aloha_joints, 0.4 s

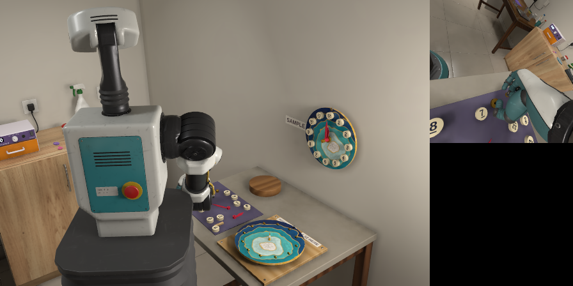R joints 28 -3 73 30 -92 -75, 505 -116 844, 0 -6 -100, 18 98 -6, 14, tips 17 27 107, 17 68 108, 6 43 74, -10 40 66, -21 39 60. Torso joints 440. Base. Camera -921 -240 1729, 91 1 -41, -1 -100 -4
[0.484, -0.054, 1.273, 0.526, -1.609, -1.310, 0.14, 0.017, 0.027, 0.107, 0.017, 0.068, 0.108, 0.006, 0.043, 0.074, -0.010, 0.040, 0.066, -0.021, 0.039, 0.060, 0.440, 0.000, 0.000, 0.000]

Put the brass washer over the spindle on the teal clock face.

[0.683, -0.068, 0.884, 0.569, -1.396, -1.348, 0.14, 0.017, 0.027, 0.107, 0.017, 0.068, 0.108, 0.006, 0.043, 0.074, -0.010, 0.040, 0.066, -0.021, 0.039, 0.060, 0.440, 0.000, 0.000, 0.000]
